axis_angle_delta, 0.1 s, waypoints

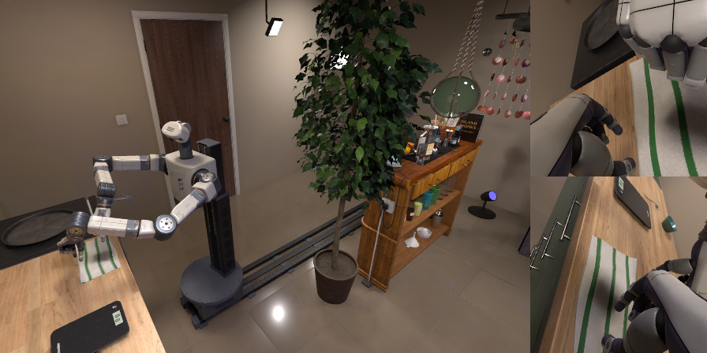R 568 23 979, 20 -15 -97, 57 82 -1, 20, tips 15 22 124, 15 72 125, 6 44 74, -10 40 66, -21 39 59. L 699 80 977, 13 7 -99, -21 98 4, 20, tips 15 -23 125, 15 -72 125, 6 -44 75, -10 -40 66, -21 -39 59. Base. Camera 833 1317 1801, -66 -61 -44, -67 75 -2

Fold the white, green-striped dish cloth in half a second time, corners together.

right position: -0.7 2.6 -1.7; rotation: -0.07 -0.32 0.94 13.9; gripper: 2.0; thumb: 0.0 0.0 0.0; index: 0.0 0.0 0.0; middle: 0.0 0.0 0.0; ring: 0.0 0.0 -0.1; little: 0.0 0.0 -0.1
left position: -0.7 -2.3 -1.6; rotation: -0.09 -0.24 -0.97 13.7; thumb: 0.0 0.0 0.0; index: -0.1 0.0 0.0; middle: 0.0 0.0 0.0; ring: 0.0 0.0 0.0; little: 0.0 0.0 -0.1
base: 0.1 0.0 0.0
